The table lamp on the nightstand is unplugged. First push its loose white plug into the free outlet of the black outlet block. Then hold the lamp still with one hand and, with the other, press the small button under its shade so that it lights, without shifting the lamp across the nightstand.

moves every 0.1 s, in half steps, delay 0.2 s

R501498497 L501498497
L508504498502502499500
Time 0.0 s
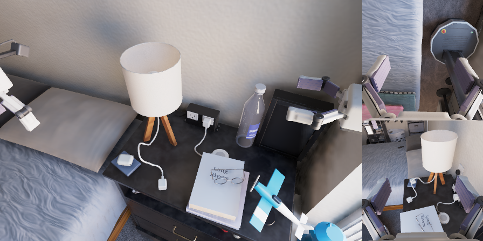C548 R555573329414515548549502587096e576510252 L410585328500600500591500459096e361488283

L521514500
L539526505504506495500
L557538510507508492500
L572546512510510488500
L581550512512512485493
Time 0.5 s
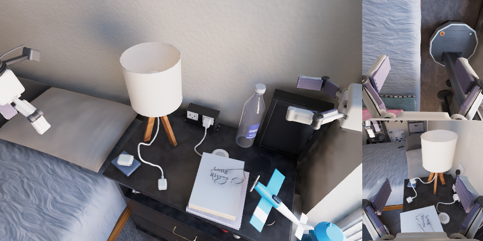C548 R555573329414515548549502587096e576510252 L416589330502600502590499457096e368485286

L583552508514514484500
L585554507516514483485
L587554506518514484500
L586554505520516483489
L586554505518516484500
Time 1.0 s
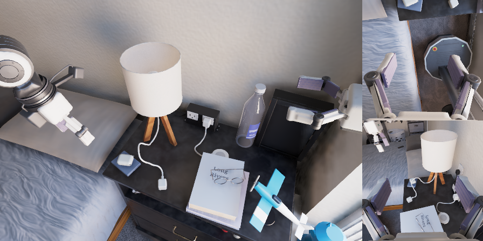C548 R555573329414515548549502587096e576510252 L438604333514598512584495446079e398482296

L585554503518516486494
L584554501516516487500
R498498496 L585556498517516489500
L580552498515514490500
L572546496514512493500
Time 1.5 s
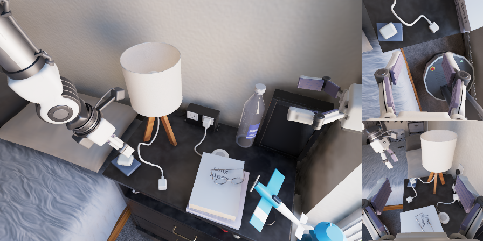C548 R555573329414515548549502587096e576510251 L461618334527593524575496434063e434490301

L559536496511510494500
L541526496509508495500
L521514498505504497500
L509506500
L500500500
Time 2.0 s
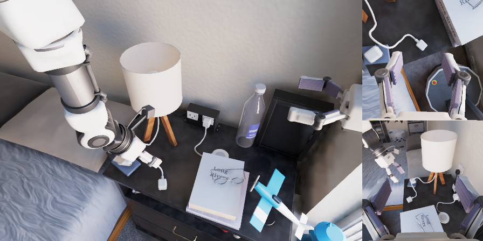C548 R556573329414515548549502587096e576510251 L477629334532589531569500428063e459503298

hold
hold
hold
hold
L495498496
hold
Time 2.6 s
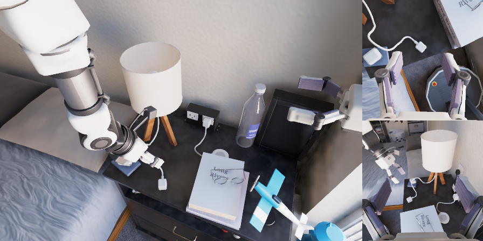C548 R556573329414515548549502587096e576510251 L477629334533589531569500427063e461504298

hold
hold
R497502499 L497502499
R497512499e498520505 L497512499e498516505
R496524497e500534504 L497524499e497530504
R496536497e500544504 L497536499e499542503
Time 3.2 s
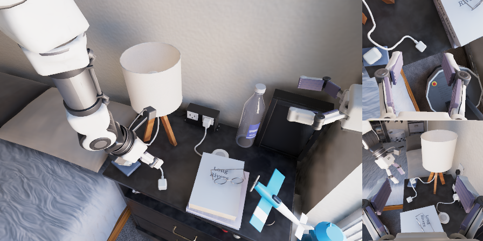C548 R555573329414515548549502587096e576510252 L477629334533589531569500427063e461504298

R497544499e501550506 L497546499e499550507
R497552499e502556508 L499554498e501556511
R497546499e501554506 L499548498e499552507
R499544498e501552506 L497544499e500548504
R498538496e500548504 L496538497e497544504
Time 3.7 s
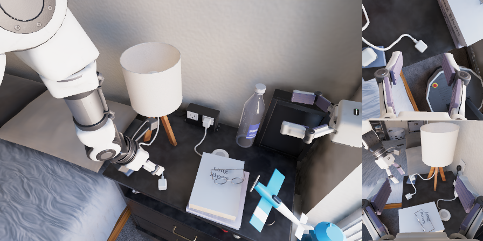C548 R555584329414515548549502587096e576520252 L477640334533589531569500428063e461515299

R496538497e500548504 L496538497e499544503
R496540497e500548504 L497540499e499546503
R497542499e500550504 L497542499e499548503
R497542499e500550504 L499544498e500548504
R497542499e500550504 L499542498e499546503
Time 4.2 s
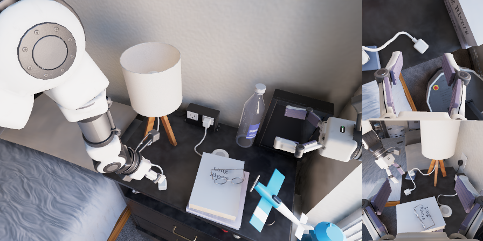C548 R555595329414515548549502587096e576532252 L477651334533589531569500428063e461526299

R496540497e500548504 L497540499e499544503
R498538496e500548504 L497540499e497544504
R498540496e500548504 L497542499e499546503
R497538499e500548504 L499538498e498544501
R497530499e498542501 L499530498e498536496
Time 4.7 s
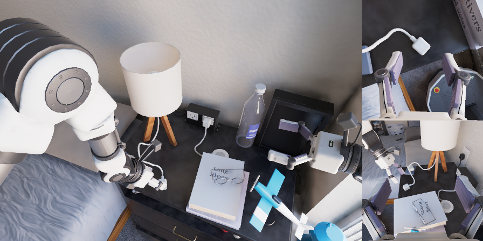C548 R555606329414515548549502587096e576543252 L477663334533589531569500428063e461537299

R497516499e498530501 L497516499e498522496
hold
hold
hold
L499502498
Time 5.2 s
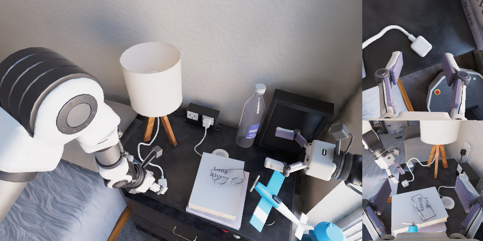C548 R555613329414515548549502587096e575550251 L477669334533589531569500428063e461544298

hold
L500504500
L504514503
L505526506
L510536511
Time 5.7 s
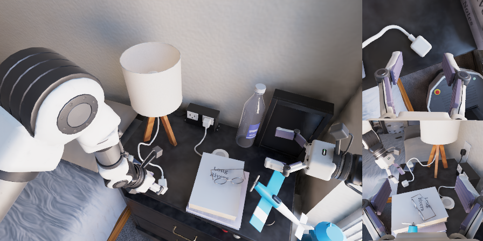C548 R555613329414515548549502587096e575550252 L477670334533589531569500427063e461545298

L513538511
L512532510
L505522506
L501510502
hold
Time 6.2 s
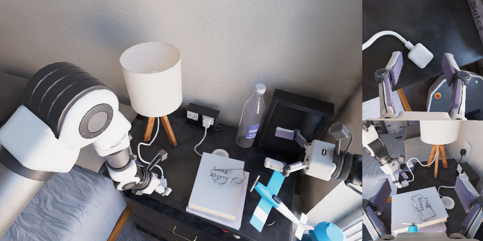C548 R555613329414515548549502587096e575550252 L480678337533589531569500427063e463553303

hold
L499498498500500500460
L499498498500500500460
L497498499500500500460
L497500499500500500490
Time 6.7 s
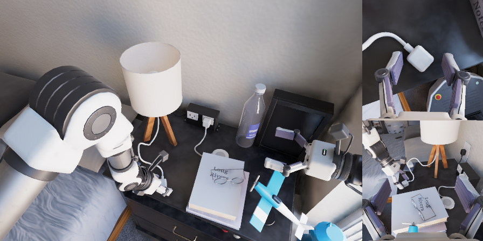C548 R555613329414515548549502587096e576550252 L480680337533589531569500428057e463554303

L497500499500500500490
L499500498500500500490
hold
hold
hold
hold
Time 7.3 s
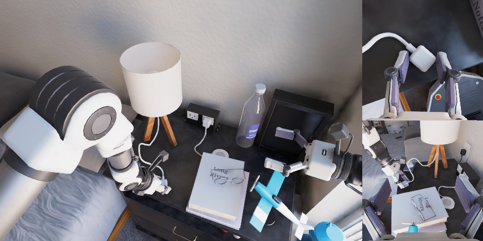C548 R555613329414515548549502587096e576550252 L480679337533589531569500428044e463554303

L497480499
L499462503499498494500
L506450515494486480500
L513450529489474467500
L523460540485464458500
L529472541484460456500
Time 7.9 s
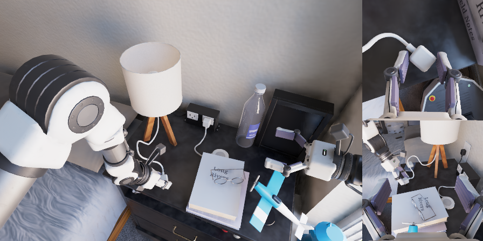C548 R555613329414515548549502587096e575550252 L482672339538587531573492433045e460549302

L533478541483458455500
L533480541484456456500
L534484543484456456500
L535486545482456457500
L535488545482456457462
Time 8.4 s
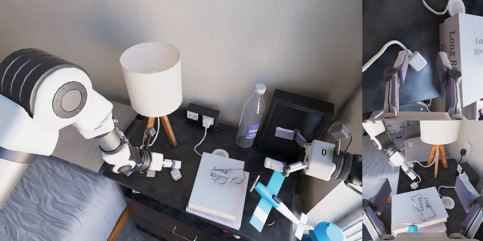C548 R555613329414515548549502587096e575550252 L490665351557573537582453467044e452549308

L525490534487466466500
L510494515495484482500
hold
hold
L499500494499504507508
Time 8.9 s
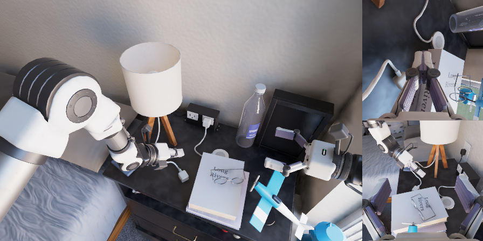C548 R555613329414515548549502587096e575550252 L496663359564561546571430495000e453554311

L499504489495510516518
L501508484492516524500
L502510478490522532520
L500512475491526539500
L499512473490526541515
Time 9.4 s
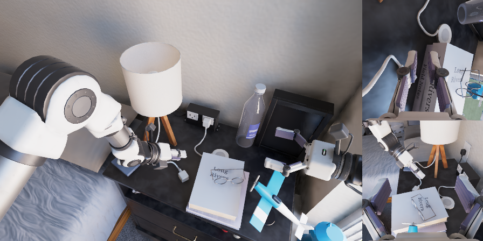C548 R555613329414515548549502587096e576550252 L497665357559571538579439491022e454553309

L499512476489524540500
L500510478490524537500
L498510479491522534512
L498510479491522534500
L499512476493518529500
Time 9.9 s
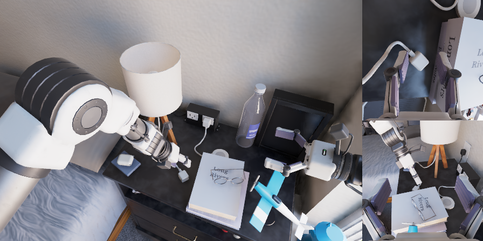C548 R555613329414515548549502587096e575550252 L497668351537591520591468475048e461550303

L501516472496512518500
L504516473497506508500
hold
hold
hold
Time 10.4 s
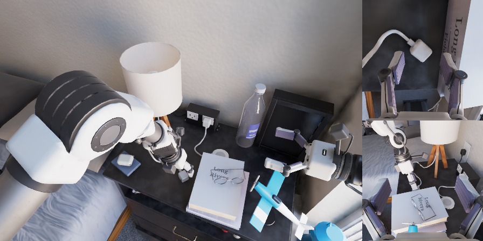C548 R555613329414515548549502587096e575550252 L498671345522597512593483466057e468553298

L501516497502500504500
L504532498504502507500
L504540498504504507500
L504534498503502505500
L501520497502502504500
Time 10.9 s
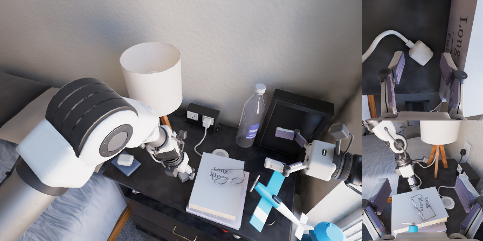C548 R555613329414515548549502587096e575550252 L499676345519597513593487465057e470556298

hold
hold
L496498497500500500460
L497500499500500500460
L497500499500500500460
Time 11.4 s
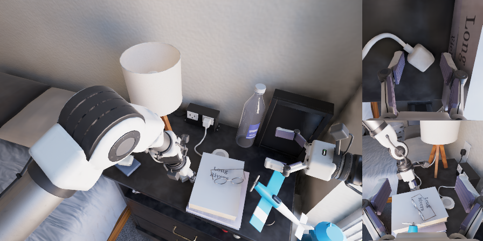C548 R555613329414515548549502587096e575550252 L500680345517598514593489464057e472560299

L497500499500500500490
L496500497500500500490
L496500497500500500490
hold
hold
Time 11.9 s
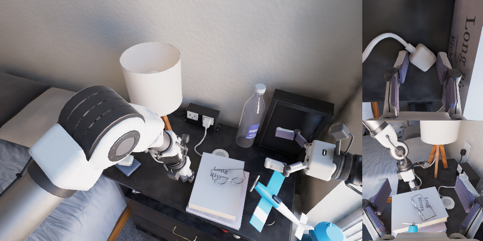C548 R555613329414515548549502587096e576550252 L500680345517598514593489464045e472560299

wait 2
L496482502499496494500
L495464507495492487500
L494454519493482474500
L496456527491472466500
L501466536491462462500
L507476539490458460500
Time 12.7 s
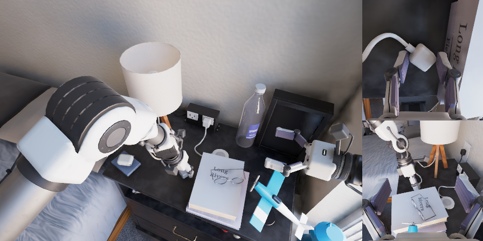C548 R555613329414515548549502587096e575550252 L499674348525596513593479471045e467556301

L512484541492456459500
L517488541494456458500
L519490540495454460500
L520490542495454460500
L518494543496454459500
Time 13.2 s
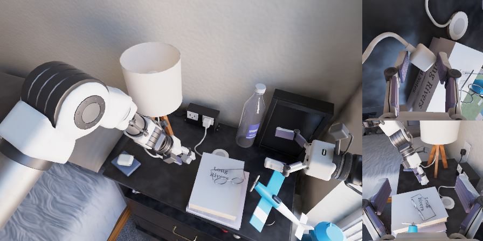C548 R555613329414515548549502587096e576550251 L502668358552583520584446507045e457555309

L519496544498454458500
L516496544501452459500
L515496542501452459500
L511496542504452460500
L509498543504454460500
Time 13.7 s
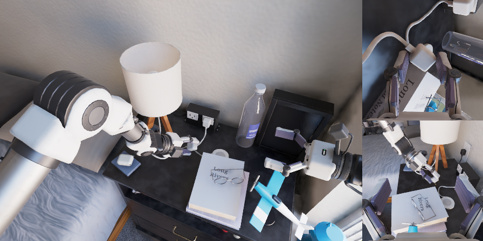C548 R555613329414515548549502587096e575550251 L507667370566562542549422538045e456563313

L506498542505454459500
L503498539506454461500
L497500538508454460500
L494500537510452459500
L492500536510452459500
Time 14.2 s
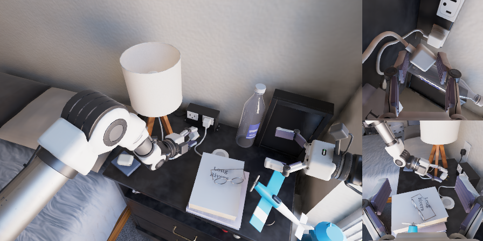C548 R555613329414515548549502587096e575550251 L509666382560537571500411546045e462574314

L490500532511454460500
L487502527512458462500
L487502523511464465500
L490500516507472471500
L494498510506480481500
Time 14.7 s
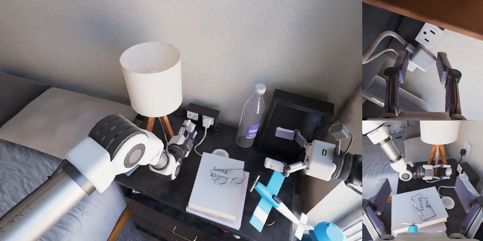C548 R555613329414515548549502587096e575550251 L506667392534513593453417529045e468589312

L496498502503490489500
L499498498
hold
hold
hold
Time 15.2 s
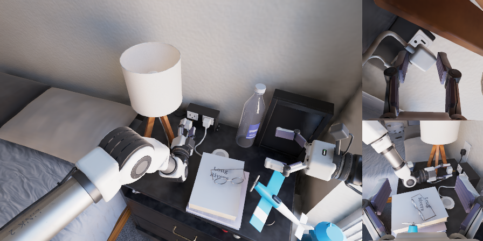C548 R555613329414515548549502587096e575550251 L505667395520505598437424517045e470596311

hold
L500500513
L506504529500498500500
L507504535
L509500529
L509498527
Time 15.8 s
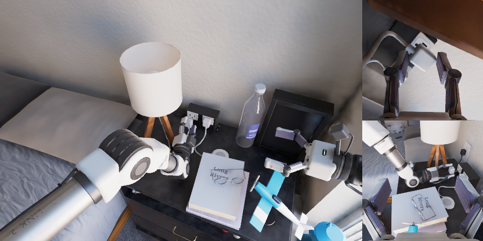C548 R555613329414515548549502587096e576550251 L506668399520505598437424516045e469598312

L509498525
L507498521
L507496517
L507498517
L508498520
